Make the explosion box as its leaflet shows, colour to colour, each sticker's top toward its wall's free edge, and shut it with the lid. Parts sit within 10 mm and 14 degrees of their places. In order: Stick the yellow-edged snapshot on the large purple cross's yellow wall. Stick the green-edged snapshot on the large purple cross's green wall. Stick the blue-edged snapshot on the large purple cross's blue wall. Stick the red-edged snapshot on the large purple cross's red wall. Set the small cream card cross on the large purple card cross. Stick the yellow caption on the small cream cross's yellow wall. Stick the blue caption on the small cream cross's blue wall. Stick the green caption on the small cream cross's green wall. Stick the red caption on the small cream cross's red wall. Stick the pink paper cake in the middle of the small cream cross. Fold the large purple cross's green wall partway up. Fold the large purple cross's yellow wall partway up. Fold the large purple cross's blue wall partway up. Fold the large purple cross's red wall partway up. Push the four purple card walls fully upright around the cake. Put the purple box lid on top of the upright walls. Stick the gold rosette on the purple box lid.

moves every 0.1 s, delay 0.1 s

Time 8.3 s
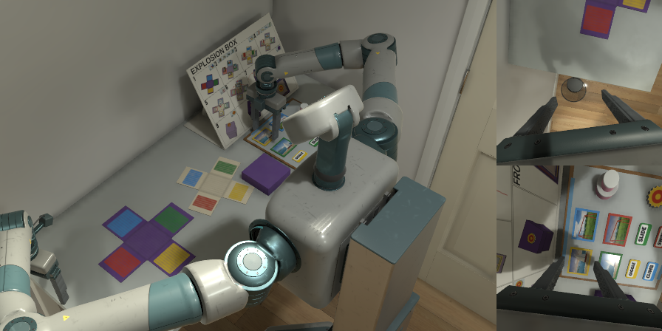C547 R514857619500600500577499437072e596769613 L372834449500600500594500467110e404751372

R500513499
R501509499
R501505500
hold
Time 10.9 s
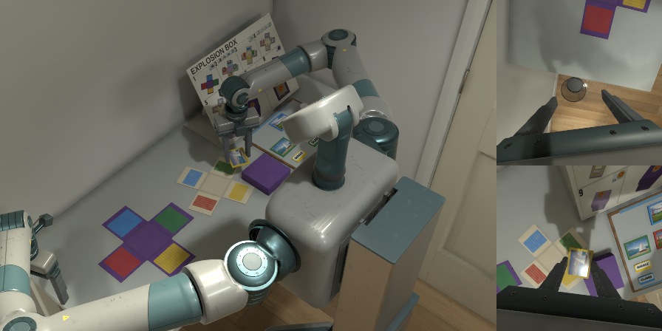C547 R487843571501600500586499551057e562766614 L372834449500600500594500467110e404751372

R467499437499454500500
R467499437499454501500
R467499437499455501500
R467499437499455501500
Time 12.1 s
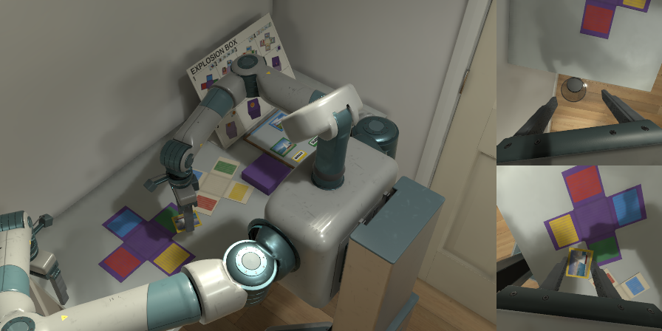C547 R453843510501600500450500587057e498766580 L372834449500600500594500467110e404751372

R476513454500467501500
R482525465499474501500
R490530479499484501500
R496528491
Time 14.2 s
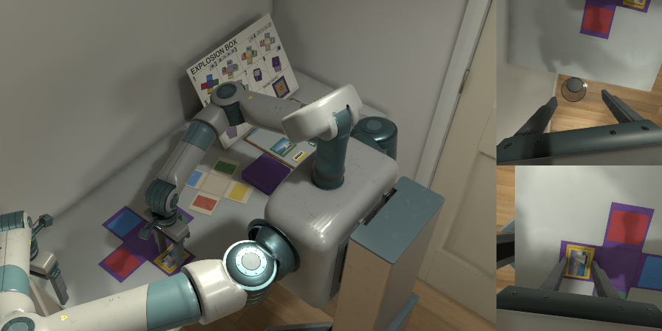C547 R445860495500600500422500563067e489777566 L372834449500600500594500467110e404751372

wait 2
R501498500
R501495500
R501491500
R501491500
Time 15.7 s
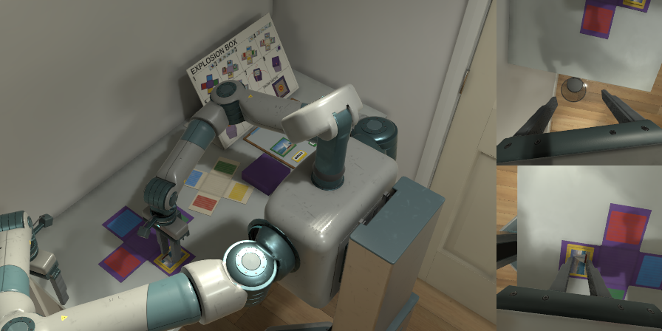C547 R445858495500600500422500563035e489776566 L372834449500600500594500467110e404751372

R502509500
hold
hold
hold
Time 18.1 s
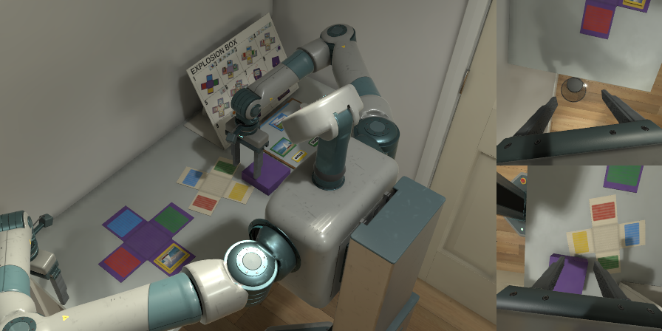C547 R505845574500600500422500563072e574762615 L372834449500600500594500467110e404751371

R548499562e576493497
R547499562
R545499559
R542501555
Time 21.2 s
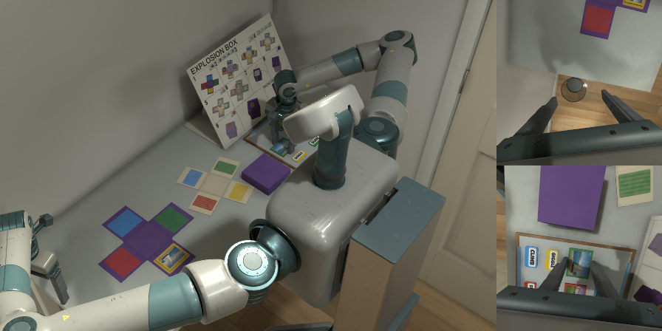C547 R529859606500600500423500564057e609764611 L372834449500600500594500467110e404751372

R499478498500501500500
R494464493500504500500
R486456485500508500500
R472463474500515500500
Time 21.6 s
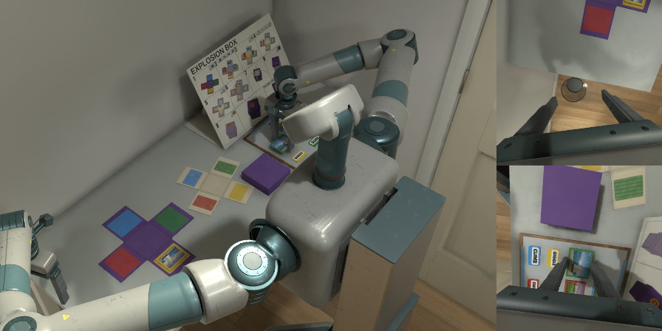C547 R527852605499600500425500566057e609762611 L372834449500600499594500467110e404751372

R459476463500521500500e452493512
R449489455500526499500e434495514
R444495449500529500500
R442498447500531500500
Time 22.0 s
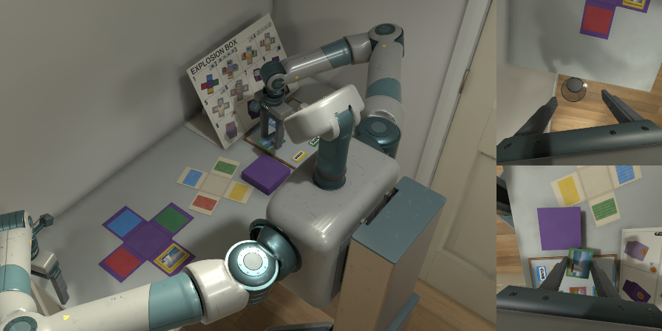C547 R513844593500600500443500582057e590760615 L372834449500600499594500467110e404752372

R441499446500531501500
R441499446500531501500e416504496
R441499446500531501500e417503491
R441499446500532501500
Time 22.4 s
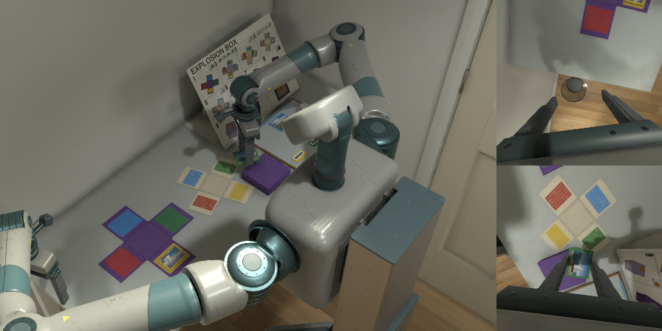C547 R493843575501600501476499597057e562761614 L372834449500600500594500467110e404751372

R441499446500532501500
R441499446499532501500
R441499446500531501500
R442500446500531501500e427506465
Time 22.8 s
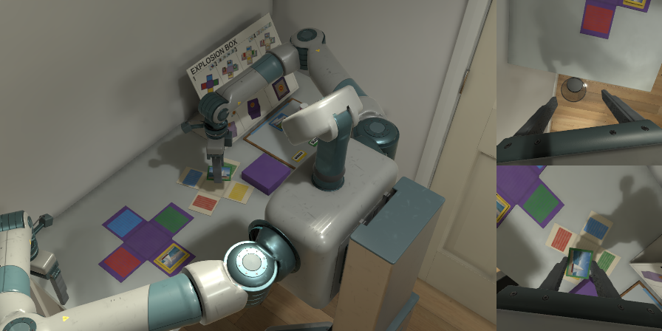C547 R470843554501600500518499598057e535764606 L372834449500600500594500467110e404752371

R442500447500531501500e429505460
R445500450500530501500
R449503454500527501500
R459513463500522501500
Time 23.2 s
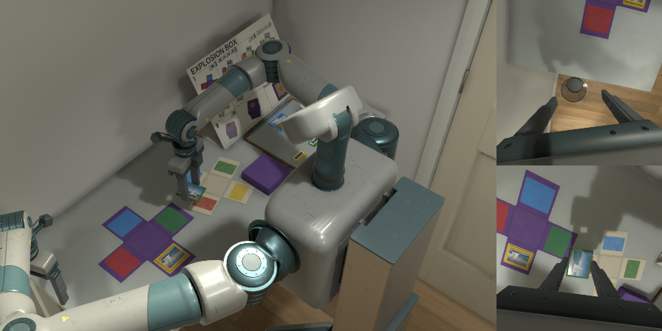C547 R452844539501600500548499588057e512765593 L372834449500600500594500467110e404752371

R470525472500516502500
R483530484500510502500
R493527493
R498517499
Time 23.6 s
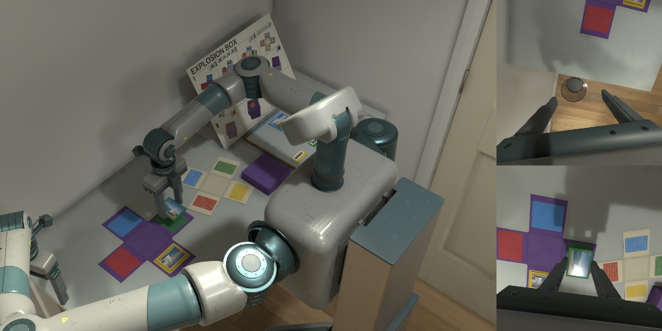C547 R442852529501600500563499578057e504772585 L372834449500600500594500467110e404752371

hold
hold
hold
R502499500
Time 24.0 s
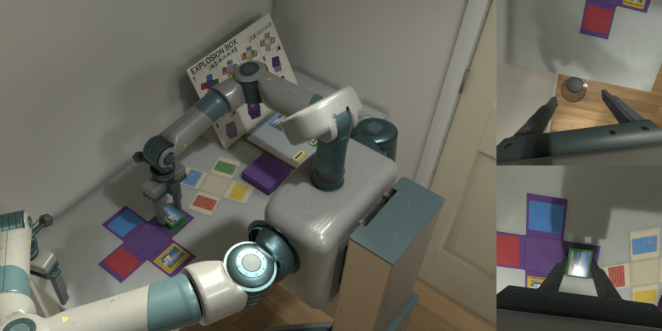C547 R441855529500600500564500577057e504773585 L372834449500600500594500467110e404752371

hold
R502503501
R502509501
R503514501
R503514501
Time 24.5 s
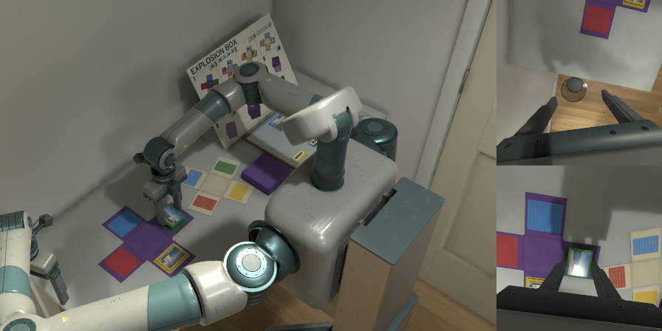C547 R442857530500600500564500577057e504775585 L372834449500600500594500467110e404752371

R502510501
R501505501
R501502500500500500510
hold
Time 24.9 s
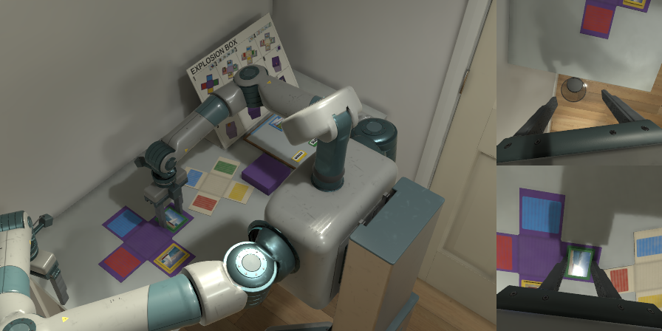C547 R442860530500600500564500577067e505777585 L372834449500600500594500467110e404752371

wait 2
R501497500
R501493500
R501491500
hold
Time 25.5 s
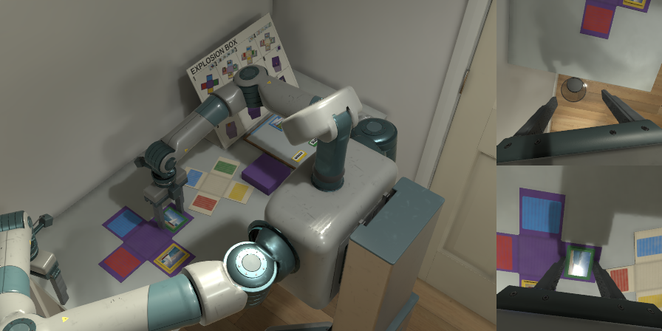C547 R442859530500600500563500577067e504776585 L372834449500600500594500467110e404752371

R502496500
hold
R501498500500500500468
hold
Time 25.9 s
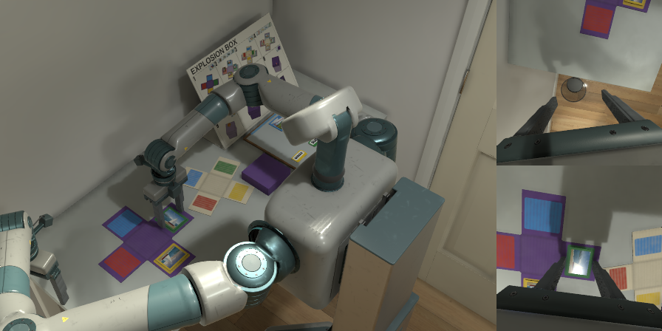C547 R442858530500600500563500577067e504775585 L372834449500600500594500467110e404752371

R501499500
hold
hold
R502504500
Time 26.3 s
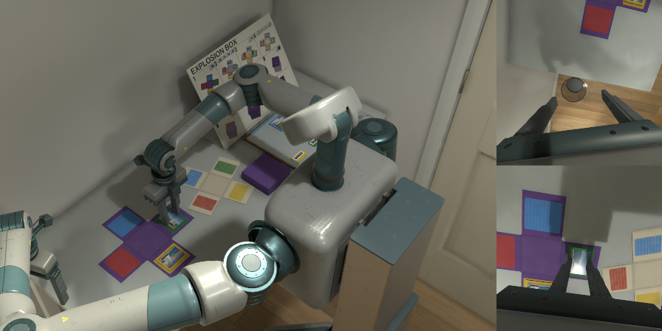C547 R442858530500600500563499577035e504775585 L372834449500600500594500467110e404752371

R501508500
R501508500
hold
hold
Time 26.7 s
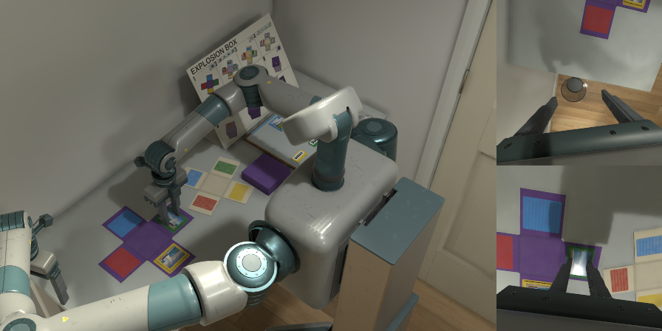C547 R442860530500600500563500577034e504776585 L372834449500600500594500467110e404752371

hold
R502493501
R503483503500499500500
R510472511500495500500
R519468522500491500537
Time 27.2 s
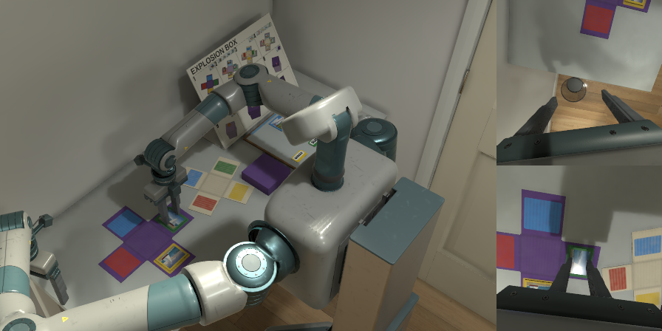C547 R443856531500600500562499578035e505774586 L372834449500600500594499467110e404752371

R531475536500485500500e534480531
R539487547499481500500e545486536
R546495555499477500500e555490539
R549499560500475500500e561494538
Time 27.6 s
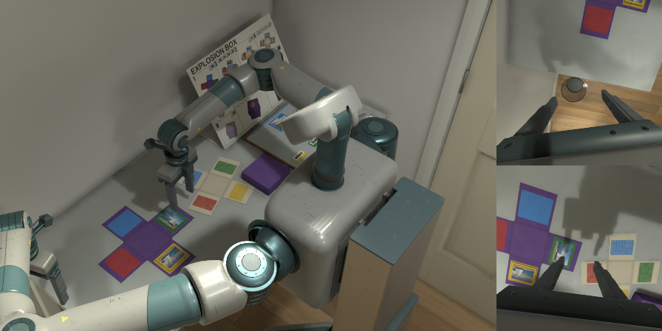C547 R454850545500600500545500589072e519768598 L372834449500600500594500467110e404751372

R551499562500474500500e564492535
R552499562500474499500
R552499562500474499500
R552500562500474499500
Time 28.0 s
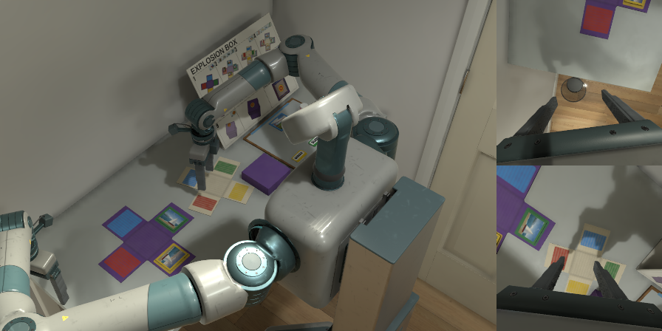C547 R473849569500600500512500599072e543765609 L372834449500600500594500467110e404751371

R551499563500474500500
R552500563500474500500
R552499563500473500500e565493509
R552499562501473499500e564491506
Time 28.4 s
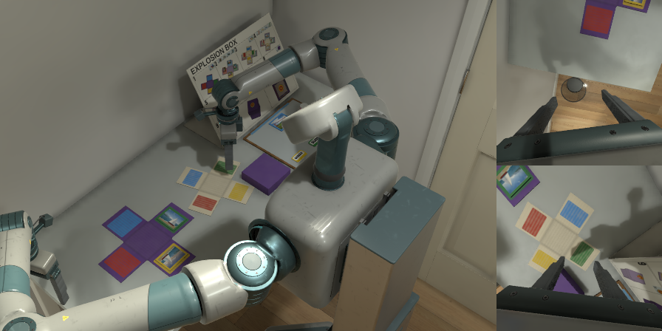C547 R488850587500600499485501599072e567764615 L372834449500600500594500467110e404751371

R551499562501473500500e560492502
R551499563501474500500
R552500563500474500500
R552499563500474499500
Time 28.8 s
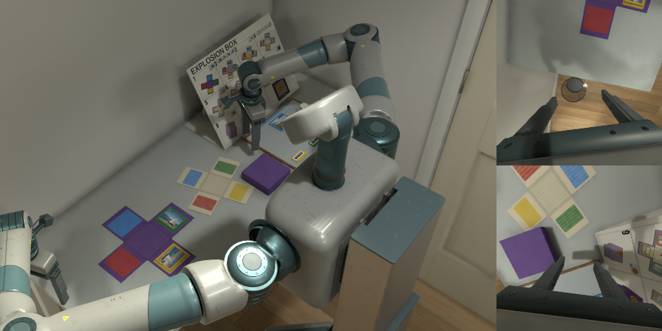C547 R506849609500600500455500589072e589762615 L372834449500600500594500467110e404751371

R551500562500474499500
R549499560501474500500
R543500552501477500500e529497494
R536501542501481500500
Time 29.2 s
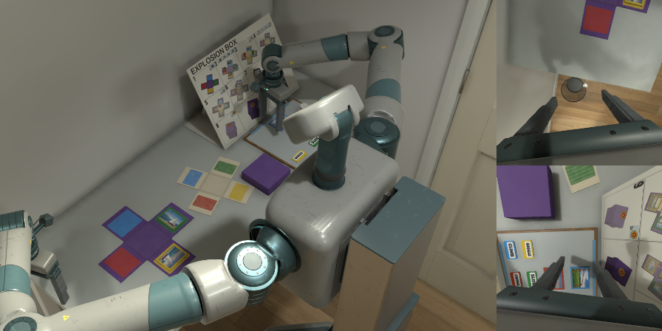C547 R522850629500600499431500572072e604762612 L372834449500600500594500467110e404751372

R524505528501488500500
R514510517501493500500
R506509507
hold
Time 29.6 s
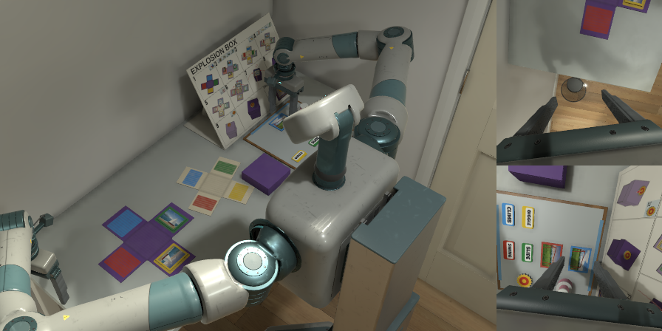C547 R529852637500600500423500564072e607762611 L372834449500600500594500467110e404751372

hold
hold
R499507499
R499514499
R499518499
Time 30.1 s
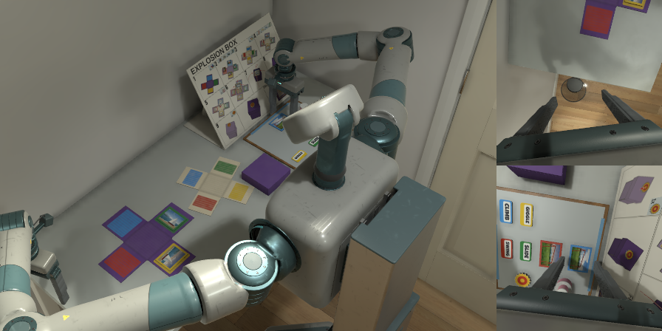C547 R529854637500600500423500564072e606763612 L372834449500600500594500467110e404751372

R500516499
R500510499
R501505499500500500475
hold
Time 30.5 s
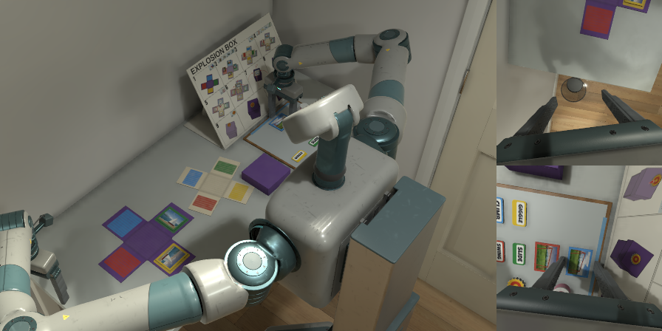C547 R528859637500600500423500564072e605764612 L372834449500600500594500467110e404751372

hold
hold
R500497499
R500489499
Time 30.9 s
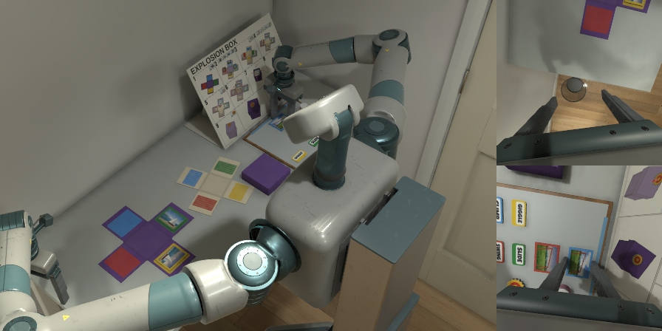C547 R528859637500600500423500564057e605764612 L372834449500600500594500467110e404751372

R498479497
R490471490
R480469480
R466477468
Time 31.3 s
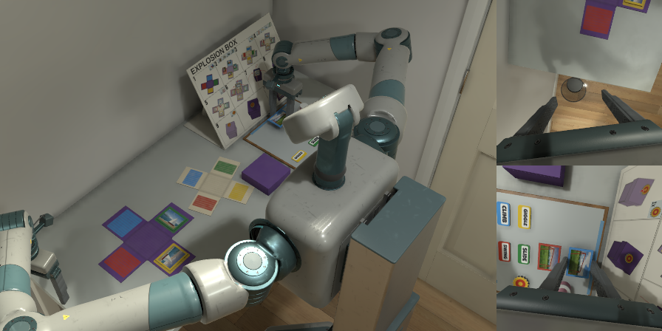C547 R525851634500600500423500564057e605762612 L372834449500600499594500467110e404751372

R456487459e463495508
R448495451e451496509
R444498447
R443499445500500500500
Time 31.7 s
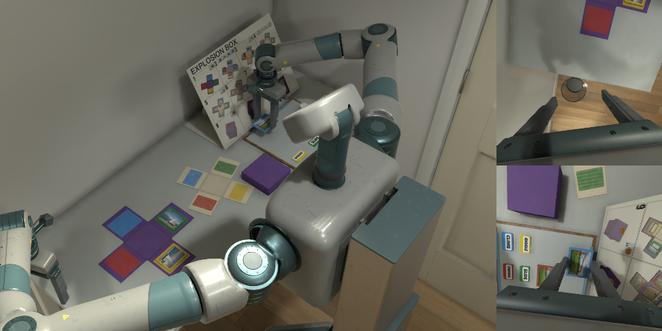C547 R506848617500600500423500564057e591761615 L372834449500600499594499467110e404751372

R442499444
R442499444
R442499444e433502497
R441499445e430501493 Le499500502
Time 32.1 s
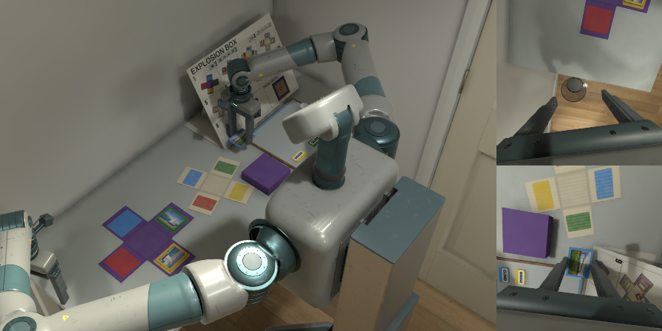C547 R489848601501600501423500564057e570762615 L372834449500600499594500467110e404751372

R441499445
R441499444
R442500444
R442499445
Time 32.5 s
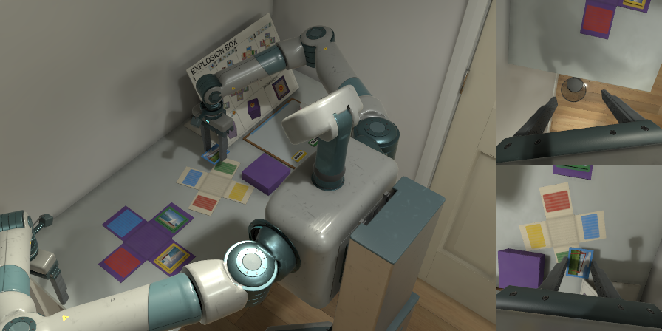C547 R468849582501600500423500564057e546763610 L372834449500600500594500467110e404751371

R442499445e431504471
R442499445e431504466
R442499445e433503462
R442499445
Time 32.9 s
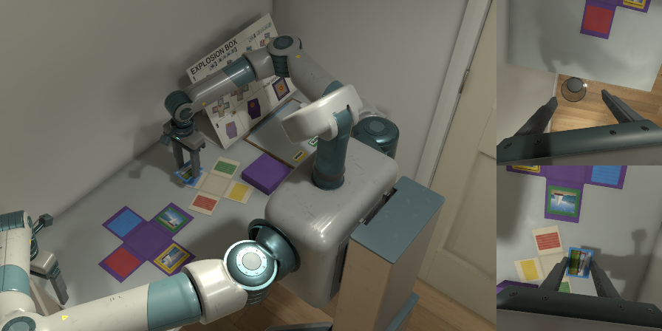C547 R448848563501600500423501564057e522764600 L372834449500600500594500467110e404751371

R442499445
R442498445
R442499445
R443499447
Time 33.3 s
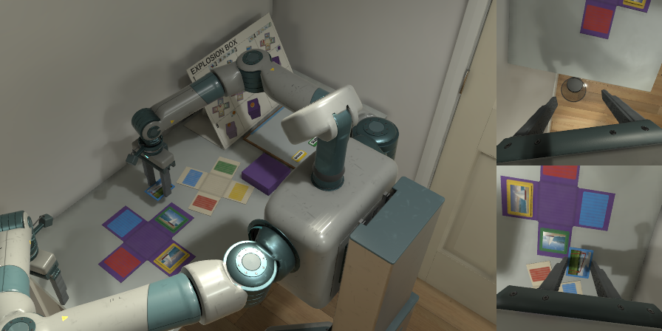C547 R425848542501600500423501564057e501766583 L372834449500600500594500467110e404751371

R446500449
R453503456
R463508464
R476514478
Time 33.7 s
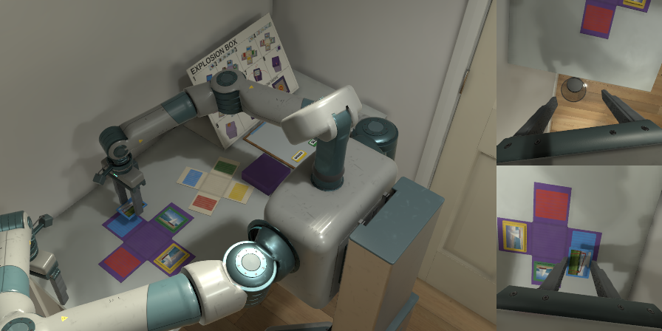C547 R409850528502600500423501564057e486768564 L372834449500600500594500467110e404751372

R488517489
R496514497
hold
hold
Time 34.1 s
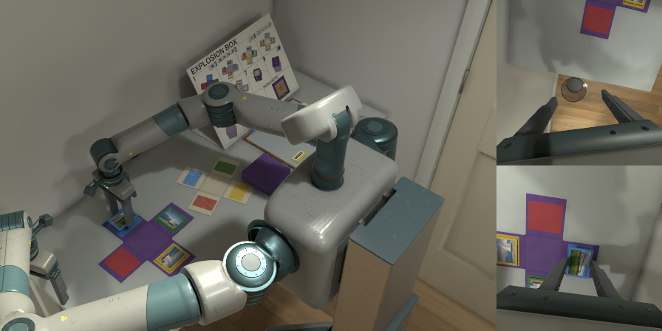C547 R407855526501600500423500564057e484771559 L372834449500600500594500467110e404751372

hold
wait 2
R502498501
R503498501
hold
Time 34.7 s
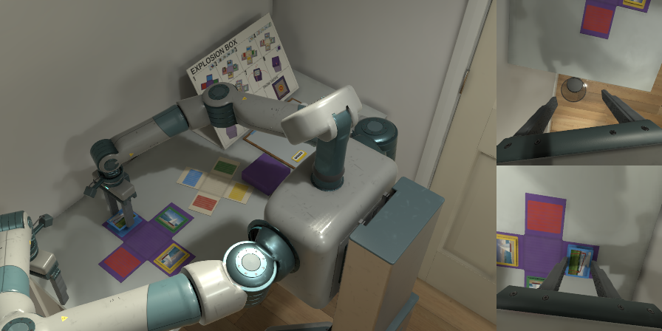C547 R407855526500600500423500564057e484771559 L372834449500600500594500467110e404751372

hold
hold
R501506501
R501513501500499501500
R501516501
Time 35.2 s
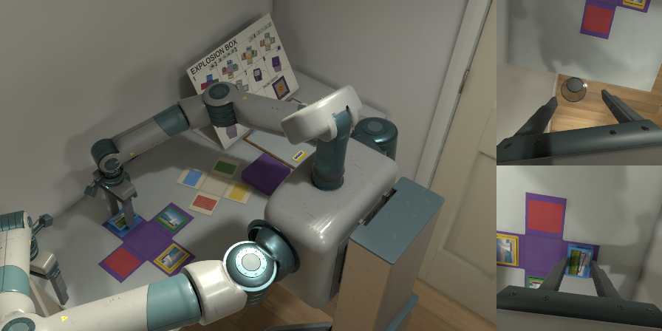C547 R407856526500600500423500564057e484772559 L372834449500600500594500467110e404751372

R502513501
R502508501
R502503500500500500510
R501500500
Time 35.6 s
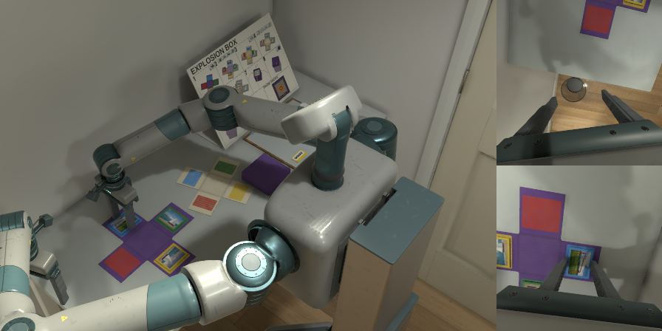C547 R407860526500600500422500563057e484775559 L372834449500600500594500467110e404751372

hold
hold
R501498500
R501495500
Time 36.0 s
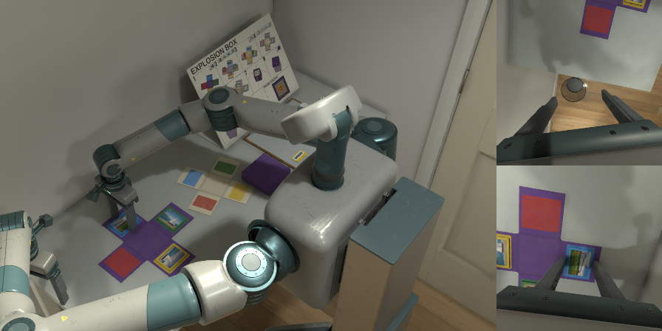C547 R407860526500600500422500563067e484775559 L372834449500600500594500467110e404751372

R501491500
R502491500
hold
hold
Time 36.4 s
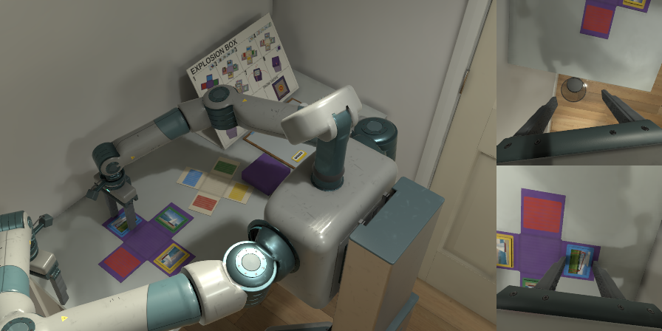C547 R407858526500600500422500563067e484773559 L372834449500600500594500467110e404751372

hold
R501499500500500500468
hold
hold
R502499500
